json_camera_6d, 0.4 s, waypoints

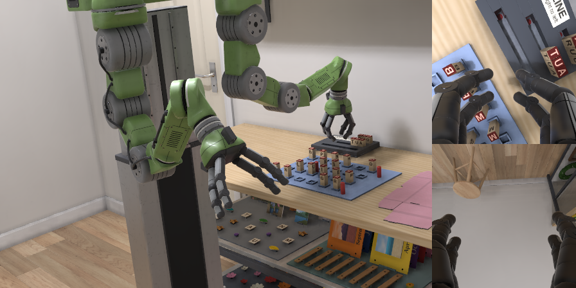R 71 101 1181, 52 79 -34, 77 -25 58, 126, tips 18 -74 147, 18 74 147, -18 74 147, -18 -74 147. L 443 -34 2189, 7 88 47, 97 -17 17, 29, tips 18 23 147, 18 -23 147, -18 -22 147, -18 22 147. Base. Camera 1518, -10 -95 -28
{"right": {"position": [0.071, 0.101, 1.181], "rotation": [-0.373, 0.564, 0.737, 0.771, -0.253, 0.584], "gripper": 0.126, "thumb": [0.018, -0.074, 0.147], "index": [0.018, 0.074, 0.147], "middle": [-0.018, 0.074, 0.147], "ring": [-0.018, -0.074, 0.147]}, "left": {"position": [0.443, -0.034, 2.189], "rotation": [-0.228, -0.439, 0.869, 0.971, -0.170, 0.168], "gripper": 0.029, "thumb": [0.018, 0.023, 0.147], "index": [0.018, -0.023, 0.147], "middle": [-0.018, -0.022, 0.147], "ring": [-0.018, 0.022, 0.147]}, "base": [0.000, 0.000, 0.000]}

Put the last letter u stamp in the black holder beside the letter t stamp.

{"right": {"position": [0.071, 0.100, 1.181], "rotation": [-0.372, 0.563, 0.738, 0.770, -0.257, 0.584], "gripper": 0.126, "thumb": [0.018, -0.074, 0.147], "index": [0.018, 0.074, 0.147], "middle": [-0.018, 0.074, 0.147], "ring": [-0.018, -0.074, 0.147]}, "left": {"position": [0.378, -0.002, 2.103], "rotation": [0.307, -0.523, 0.795, 0.934, 0.006, -0.357], "gripper": 0.029, "thumb": [0.018, 0.023, 0.147], "index": [0.018, -0.023, 0.146], "middle": [-0.018, -0.022, 0.147], "ring": [-0.018, 0.022, 0.146]}, "base": [0.000, 0.000, 0.000]}
